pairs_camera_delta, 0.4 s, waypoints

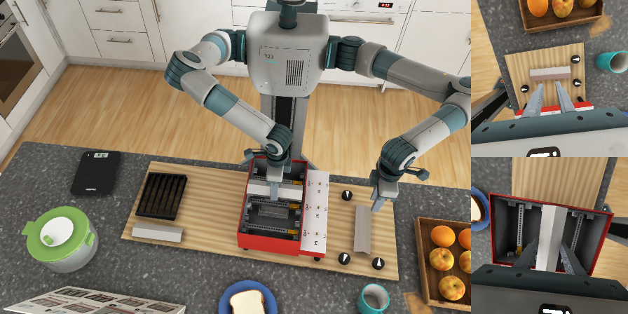R 133 107 1271, 6 60 80, 18 -79 59, 56. L 448 148 1211, 6 61 79, -18 79 -59, 32. Base. Camera 2193, -5 -61 -79

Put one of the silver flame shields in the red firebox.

R: position x=+3 y=+4 z=+2 rotation rx=-0.4 ry=+0.4 rz=+0.3 grip=-6 | L: position x=-1 y=-1 z=+0 rotation rx=+0.0 ry=+0.1 rz=+0.0 | base forward=+0 left=+0 turn_left=+0.0
